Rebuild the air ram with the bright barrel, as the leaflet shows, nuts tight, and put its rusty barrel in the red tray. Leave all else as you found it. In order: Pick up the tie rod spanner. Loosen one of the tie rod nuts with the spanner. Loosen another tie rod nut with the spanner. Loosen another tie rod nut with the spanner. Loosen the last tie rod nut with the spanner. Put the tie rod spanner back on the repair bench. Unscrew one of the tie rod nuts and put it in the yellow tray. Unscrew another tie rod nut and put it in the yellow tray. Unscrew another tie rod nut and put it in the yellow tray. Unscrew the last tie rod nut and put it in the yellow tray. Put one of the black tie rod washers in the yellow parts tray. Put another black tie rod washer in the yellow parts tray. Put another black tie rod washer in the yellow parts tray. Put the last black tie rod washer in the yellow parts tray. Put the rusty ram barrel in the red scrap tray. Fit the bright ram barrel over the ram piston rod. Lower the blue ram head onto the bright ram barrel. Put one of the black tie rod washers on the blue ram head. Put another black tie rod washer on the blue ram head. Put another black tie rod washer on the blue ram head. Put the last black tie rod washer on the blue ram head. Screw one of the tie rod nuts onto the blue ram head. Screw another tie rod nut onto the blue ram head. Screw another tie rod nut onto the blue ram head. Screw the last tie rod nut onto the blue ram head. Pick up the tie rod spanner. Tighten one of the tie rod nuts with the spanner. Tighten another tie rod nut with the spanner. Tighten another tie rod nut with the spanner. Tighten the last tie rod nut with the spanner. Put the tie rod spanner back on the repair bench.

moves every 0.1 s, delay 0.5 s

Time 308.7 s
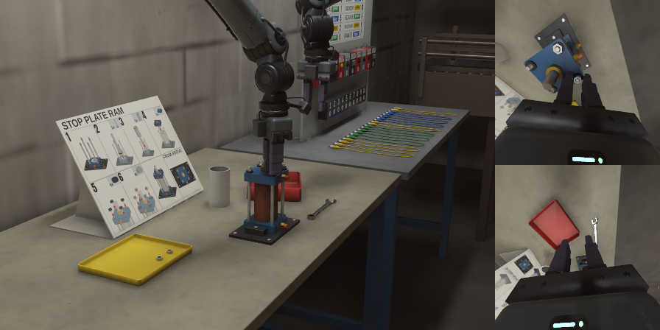C515 R546579687500600500590500456030e602480725 L516601607500600500530500405021e474480572

L500500500500500500500
hold
L500500500500496500500
L500500500500475500496
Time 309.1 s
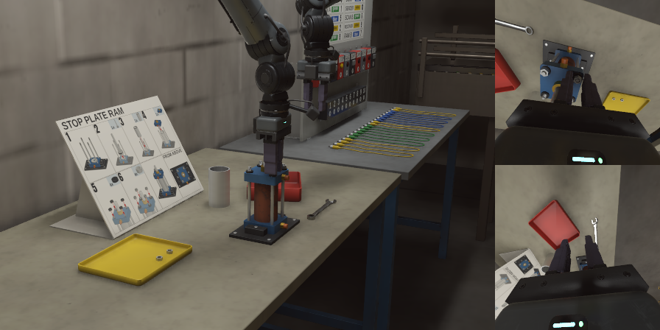C515 R546579687500600500590500456030e602480725 L516600607500600500458500409021e477473580

L501500501500453500500e490525472
L501500501500443500500e489539459
L500500501500442500500e494537462
L500500500501441499500
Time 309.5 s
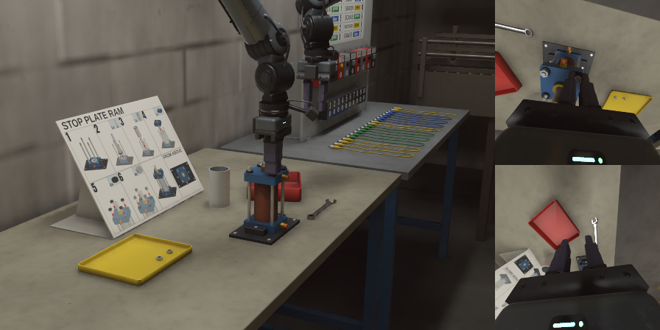C515 R546579687500600500590500456030e602480725 L516600607500600500457500410013e477473580

L500500500501441500500
L500500500500442500500
L500500500500442500500
L500500501500442500500
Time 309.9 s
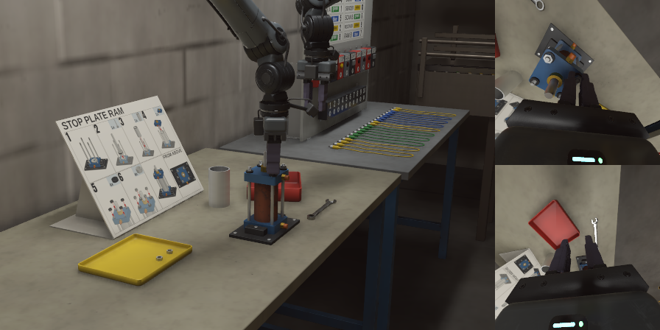C515 R546579687500600500590500456030e602480725 L516600607499600500515500401013e474483570

L500500500500442500500e504514488
L500500500501441500500
L500500500500441500500
L500500500500442500500
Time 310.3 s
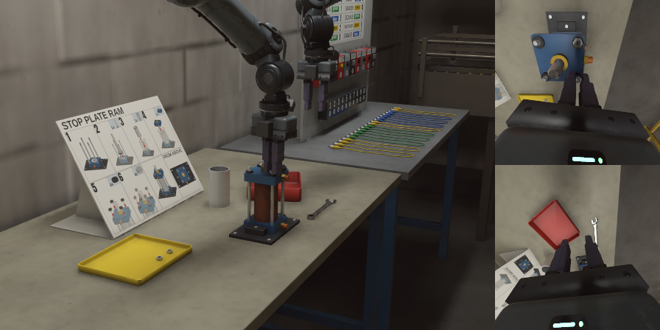C515 R546579687500600500590500456030e602480725 L516600607500600500587500451013e474494559

L500500500500442500500
L500500500500442500500e508513490
L500500500500441500500
L500500500500441500500e505508495
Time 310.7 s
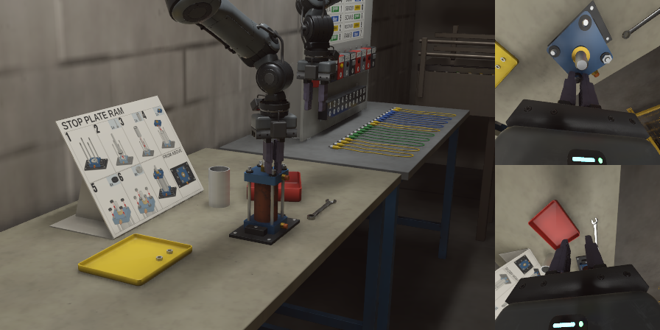C515 R546579687500600500590500456030e602480726 L516600607500600500593500537013e476501553

L500500500500442500500e503504497
L500500500500442500500e502503498
L500500500500442500500e500500500
L500500500500442500500e498497502
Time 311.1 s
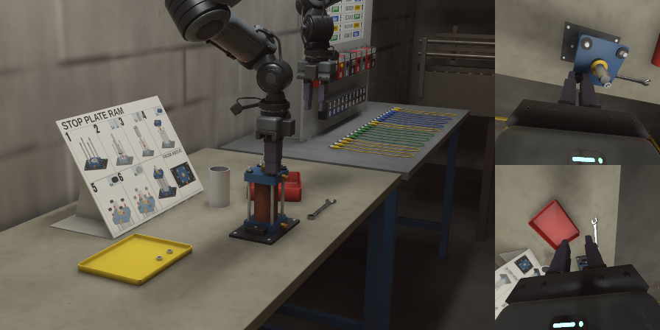C515 R546578687500600500590500456030e602480725 L516600607500600500529500596013e480508548

L500500500500441500500e500500500
L500500500500441500500e500500500
L500500500500442500500e498498501
L500500500500442500500e500501499
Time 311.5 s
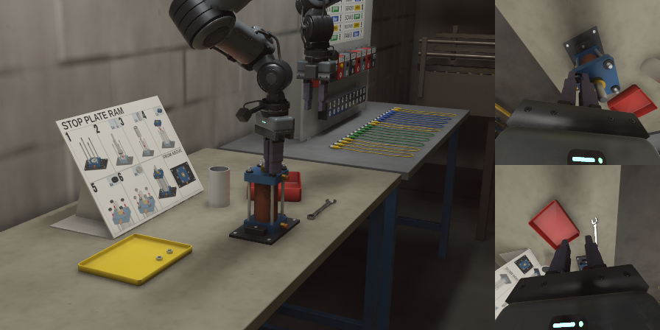C515 R546579687500600500590500456030e602480725 L516600607500600500443500582013e482511546

L500500500500441500500
L500500500500441500500
L500500500501446500510e510511492
L500500500501467500508
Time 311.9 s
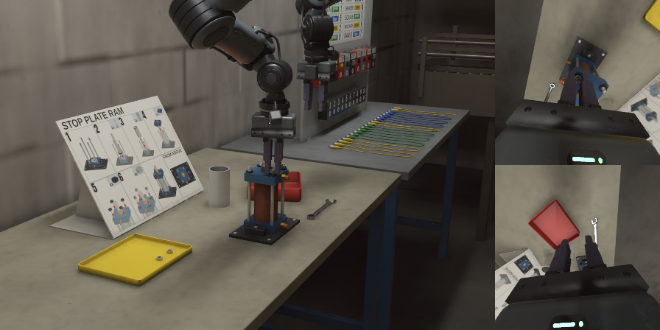C515 R546579687500600500590500456030e602480725 L516600607500600500400500506013e482510546

L500500500500488500500
hold
hold
hold
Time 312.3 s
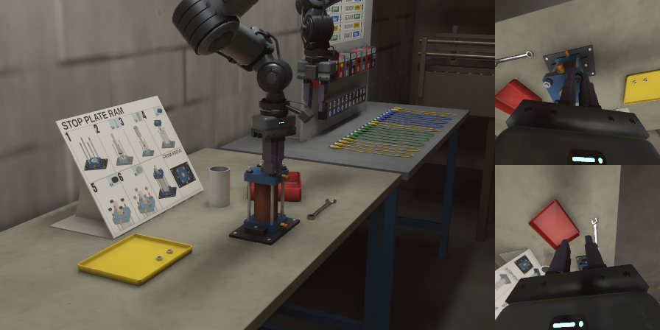C515 R546579687500600500590500456030e602480725 L516600607500600500433500426013e484514544

hold
hold
L500500500500524500500
L500499501500547500500e485481512
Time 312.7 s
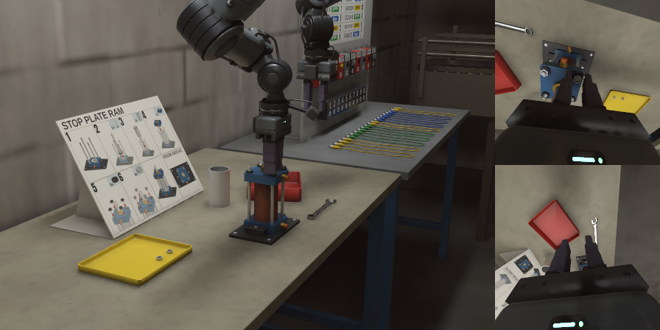C515 R546579687500600500590500456030e602480725 L516600607500600500458500409021e485515543

L500499501500554500500e482476516
L499500500500554500500
L501501499500554500500
L501500500500555500500e490484512
L500499500500555500500
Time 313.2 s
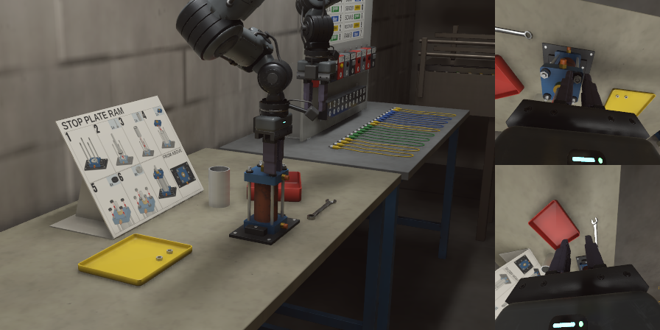C515 R546579687500600500590500456030e602480725 L516600607500600500445500417021e485514543

L499499500499554500500
L500500500499554500500
L500500501500554500500
L500500500500555500500
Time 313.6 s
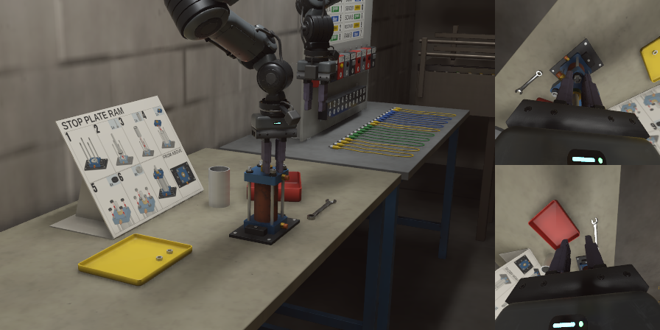C515 R546579687500600500590500456030e602480725 L516600607500600500401500485021e479506549

L500500499500555500500
L500500500500554500500
L500500500500555500500
L500499500500555500500e498479518
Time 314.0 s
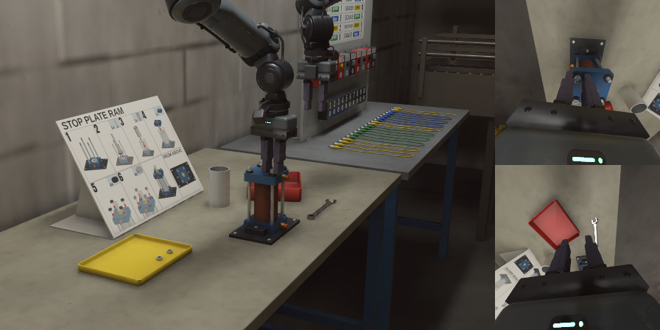C515 R546578687500600500590500456030e602480726 L516600608500600500423500563021e475499555

L500499500500554500500
L500500501500554500500e500490509
L500500500500555500500e500500500
L500500499500555500500e500502498
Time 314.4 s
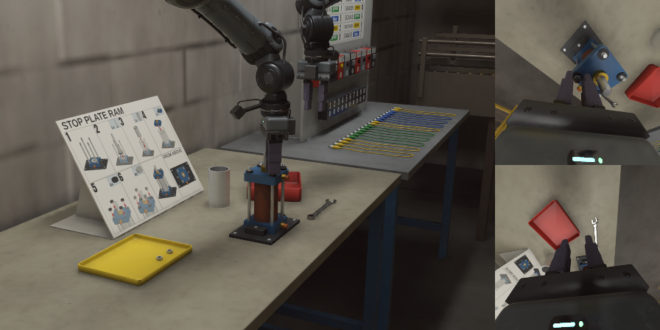C515 R546579687500600500590500456030e602480726 L516600607500600500495500600021e473492560

L500500500500554500500e500502498
L500500500500554500500e500501499
L500500500500555500500e500499501
L500500500500555500500e500500500
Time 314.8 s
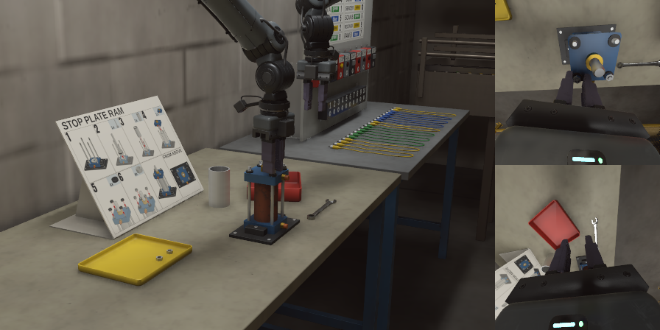C515 R546578687500600500590500456030e602480725 L516600608500600500572500570021e473485567

L500500500500555500500e500501499
L500500500500555500500e500498502
L500500500500554500500e500498502
L500500500500554500500
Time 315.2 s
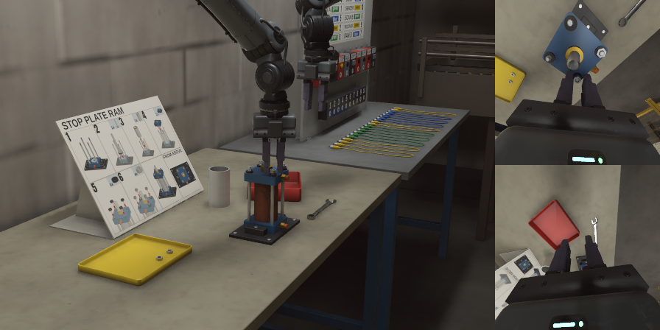C515 R546579687500600500590500456030e602480725 L516600607500600500600500494021e473486566

L500500500500555500500
L500500501500555500500
L500500500500551500488
L500499500500531500500
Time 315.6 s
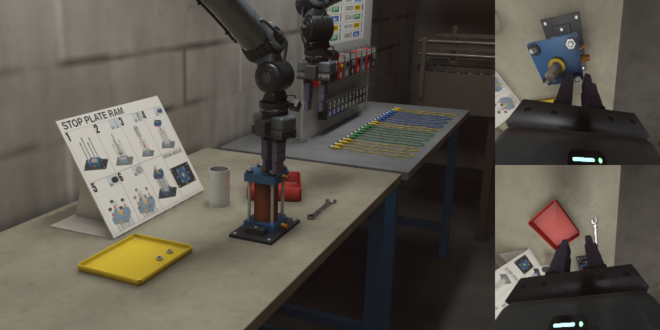C515 R546579687500600500590500456030e602480725 L516600607500600500562500421021e473485567

L500499500500510500500
hold
L500500500500500500500
hold
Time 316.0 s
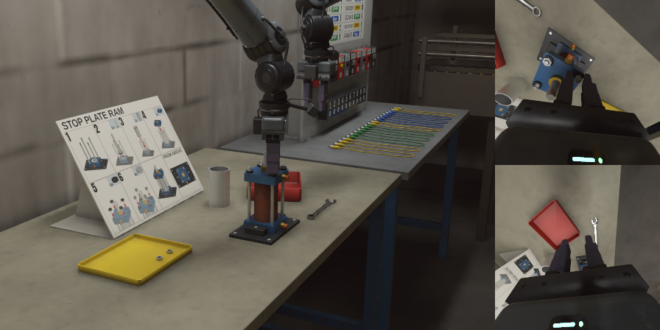C515 R546578687500600500590500456030e602480725 L516600608500600500482500402021e474479573

L500500500500496500496
L500500500500476500500
L500500500500455500500
L500500500500446500500
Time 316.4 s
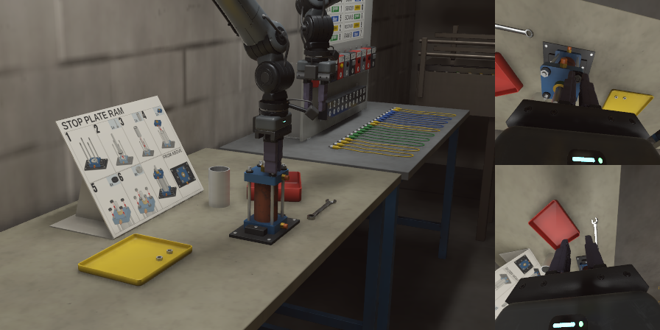C515 R546579687500600500590500456030e602480725 L516600607500600500456500410013e475476576

L500500500500444500500
L500500500500444500500
L500500500500444500500
L500500500500445500500
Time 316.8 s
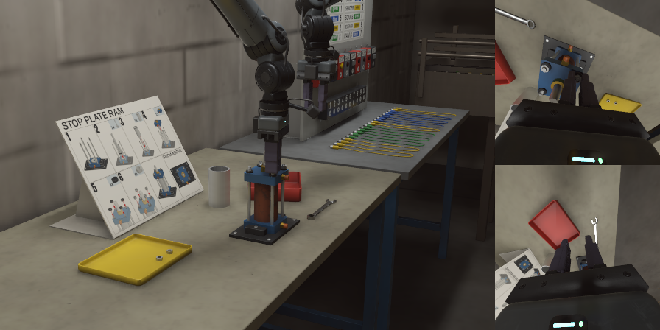C515 R546579687500600500590500456030e602480726 L516600607500600500480500402013e474478574

L500500500501444500500
L500500500501444500500
L500500500500444500500
L500500500500445500500
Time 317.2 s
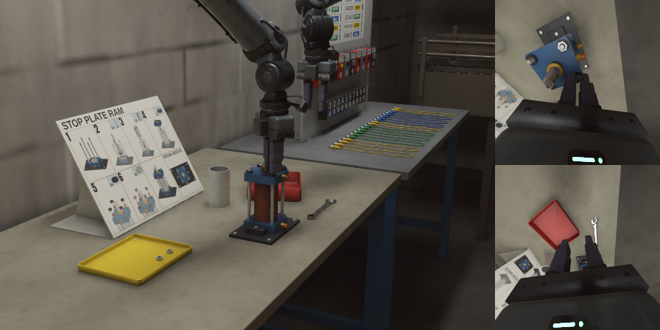C515 R546578687500600500590500456030e602480725 L516600607500600500561500421013e473487565

L500500500501445500500
L500500500500444500500
L500500500500444499500
L500500500500444500500
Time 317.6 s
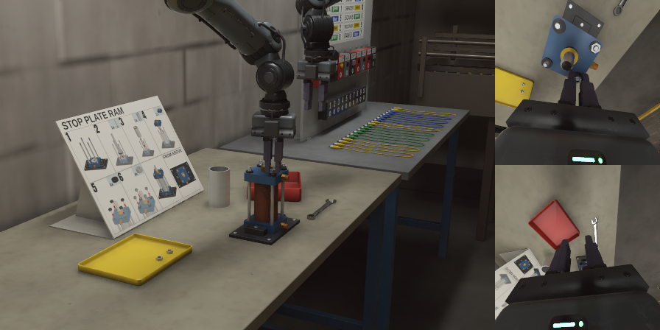C515 R546579687500600500590500456030e602480725 L516600607500600500600500494013e474495557

L500500500500444500500
L500500500500444500500e503505496
L500500500500445500500e500500500
L500500500500445500500e500500500
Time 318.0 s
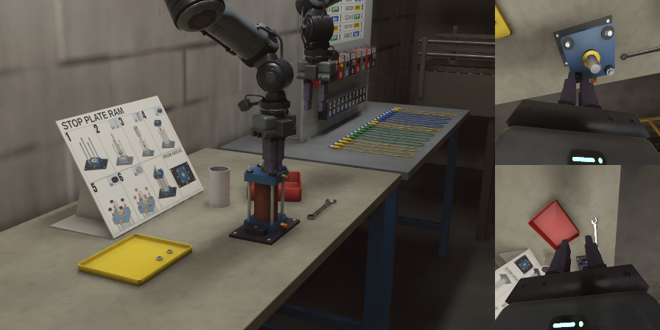C515 R546579687500600500590500456030e602480725 L516600607500600500570500572013e477503551

L500500500500444500500e499498501
L500500500500444500500e500500500
L500500500500444500500e500500500
L500500500500444500500e499499500
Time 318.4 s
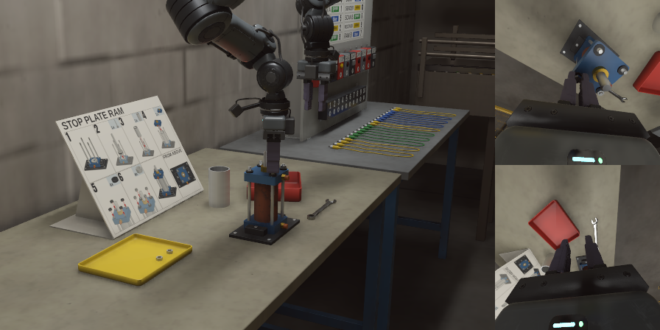C515 R546578687500600500590500456030e602480726 L516600607500600500491500600013e480509547

L500500500500444500500e500501499
L500500500500444500500e500500500
L500500500500446500500e500500499
L500498500500456500500e498497501
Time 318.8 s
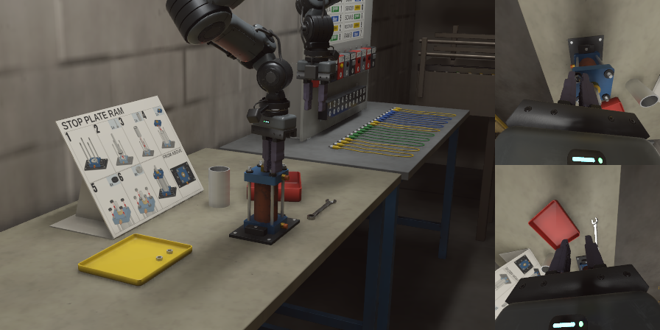C515 R546579687500600500590500456030e602480725 L516600607500600500419500558013e480508547

L500497500500469500500e497496502
L500497501500484500500
L501499500500495500500
hold
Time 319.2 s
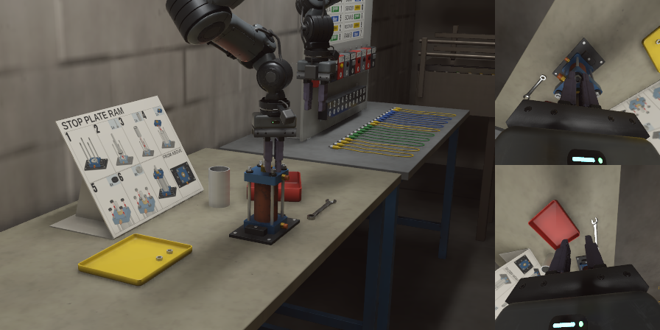C515 R546578687500600500590500456030e602480725 L516600607500600500403500477013e480508547

hold
L499491500e494492503
L498482499500501500500e491487503
L494485496500507500500e491488498
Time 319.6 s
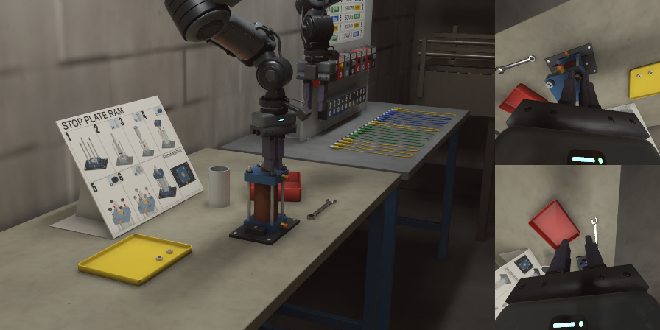C515 R546579687500600500590500456030e602480725 L516599608500600500419500442013e480508548

L489494491500514500500
L479501484500524500500
L470506478500534500500
L464511474500542500500
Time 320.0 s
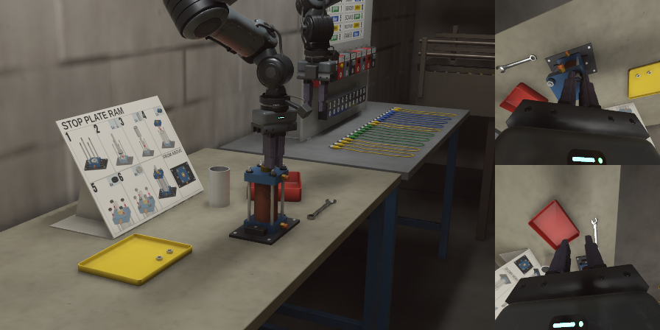C515 R546579687500600500590500456030e602480725 L516596608500600500419500442013e479506548

L463516472500546500500e488481474
L463521472500548500500e490482478
L463523473500549500500e492484482
L463524473500549500500e494487486
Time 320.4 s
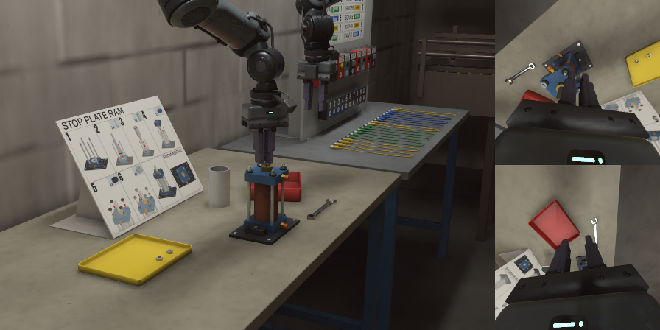C515 R546579687500600500590500456030e602480725 L509594602500600500406500467013e474501544

L463524473500548500500e495488490
L464525473500548500500e496490494
L464524474501548500500e497492499
L464524474501548500500e498495501
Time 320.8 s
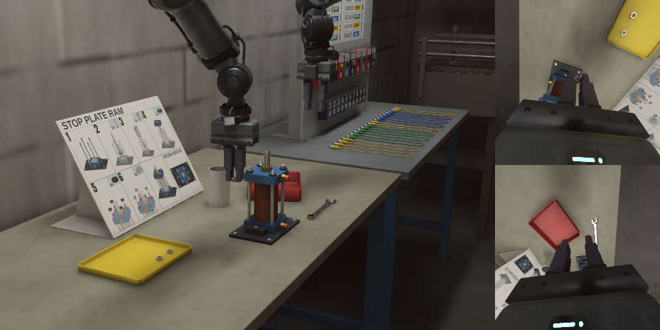C515 R546579687500600500590500456030e602480725 L493602590500600500407500536013e469493532

L464523474500547501500e503506493
L465523474500547501500e508517485
L466524473500547500500e510519486
L469522476500542500500e510519491
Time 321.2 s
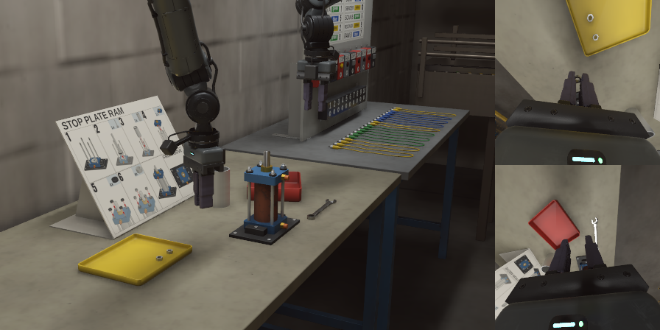C515 R546579687500600500590500456030e602480725 L477613578501600500455500590013e467488528

L474518482500535500500e510516495
L484518488500523501500e508515503
L492520494501511501500
L498519499500505500500
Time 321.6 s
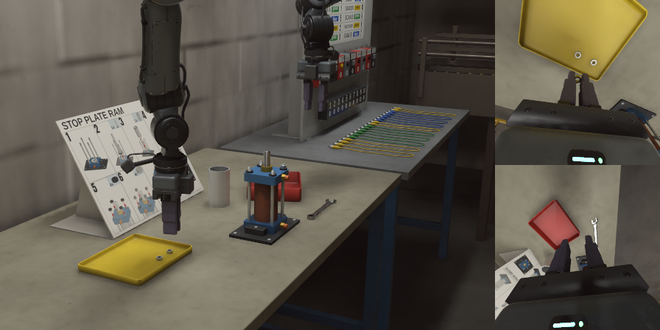C515 R546579687500600500590500456030e602480725 L461624566500600500526500597013e468491525

L500514500500502500510
L500508501500500500509
L500503499
hold
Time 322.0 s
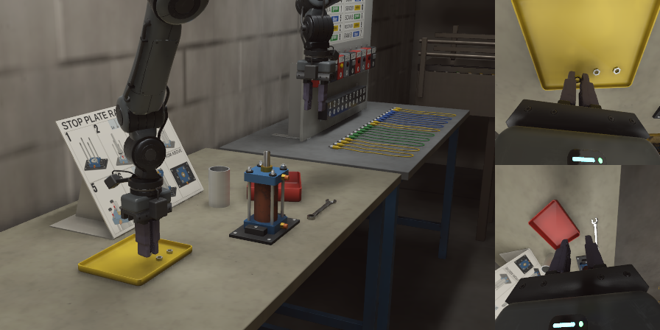C515 R546578687500600500590500456030e602480725 L451632559500600500565500576013e472498524

hold
hold
hold
hold
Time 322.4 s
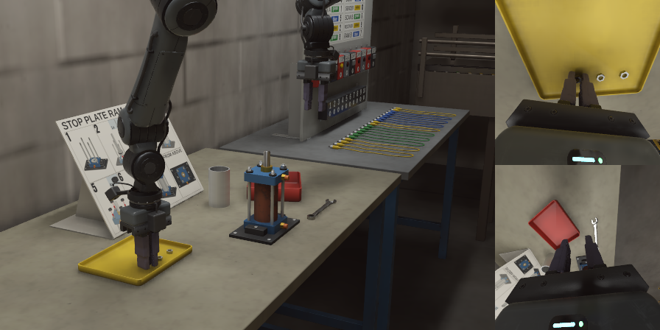C515 R546579687500600500590500456030e602480725 L451638558501600500567500574013e475503528

L500486500
L500473500500501501500
L502467502500504501500
L510467508500510500500
L519470516500521499500e492481490
L527473524500530499500e494485497
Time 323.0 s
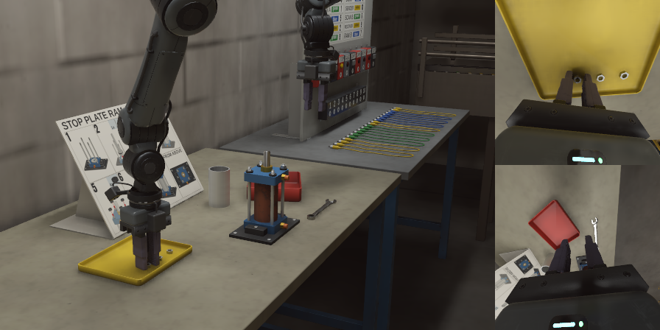C515 R546579687500600500590500456030e602480725 L451637559501600500567500574022e475503528

L535473530500538499500e491482510
L538471532499542500500e492485514
L539469533499543500500e494489515
L540470533500543499500
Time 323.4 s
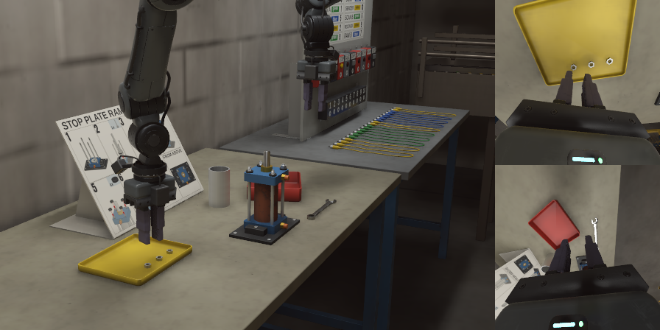C515 R546579687500600499590500456030e602480725 L454622561499600500575500566022e470493521

L538470534500543500500
L538469534500544500500
L539469533500543499500
L539470532499543500500
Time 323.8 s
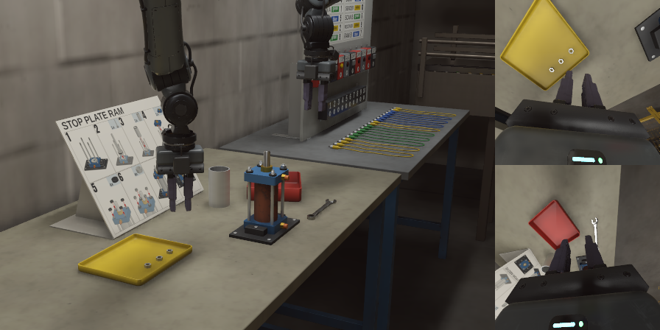C515 R546578687500600500590500456030e602480725 L469610574499600500599501513022e466486523

L539470533499543500500
L540471534500543500500
L541477535500544500500
L543484537499543500500e519487557
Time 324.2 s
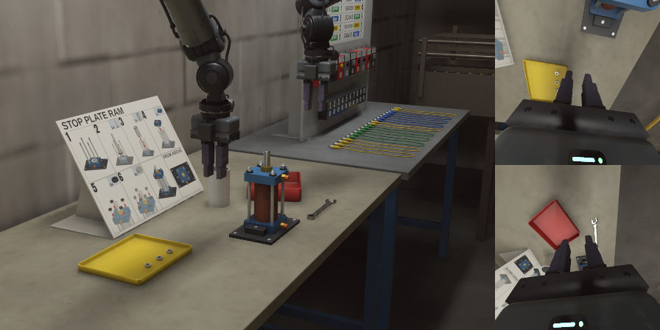C515 R546579687500600500590500456030e602480725 L486596589500600501585501448022e463479535

L541491535499539500500e523492553
L534498530500533500500e523496543
R500500499500499500500 L524509520500523499500
L515519513500514499500
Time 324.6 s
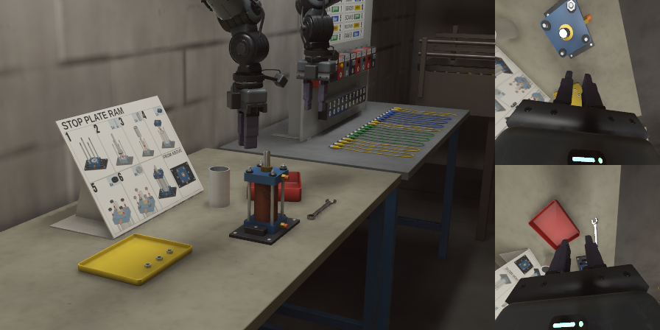C515 R546579687500600500590500456030e602480725 L504583604499600501534501406022e465471555

L508531506500507500500
L502538502
L500532500500502500500
L499522500500505500500
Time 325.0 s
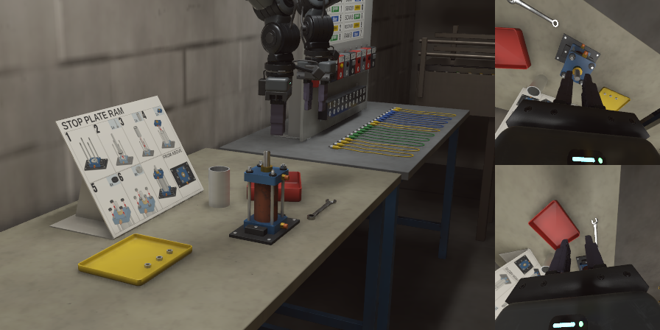C515 R546579687500600500590500456030e602480725 L520580619499600500479500402022e474467578

L499515500501512500500
L500512500501517500500
L500507500500512500500
hold
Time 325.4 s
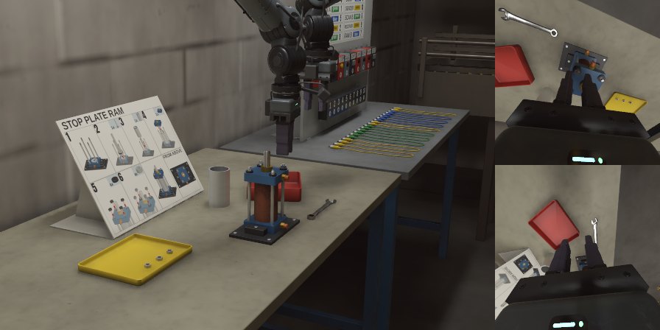C515 R546578687500600500590500457030e602480725 L523594621500600500469500405022e480476584

hold
hold
L500500500500500500487
hold
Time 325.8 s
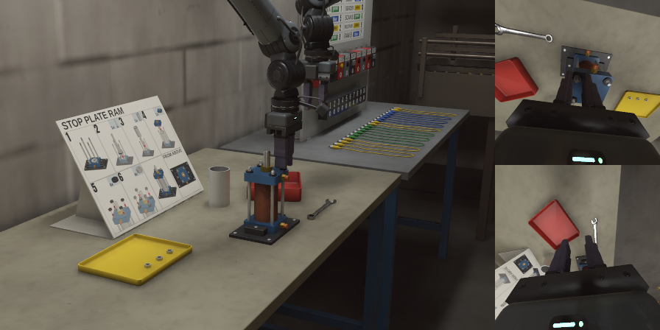C515 R546578687500600500590500457030e602480725 L523601621500600500452500412022e482479585

hold
hold
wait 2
L500500500500487500496
L500500500500463500500
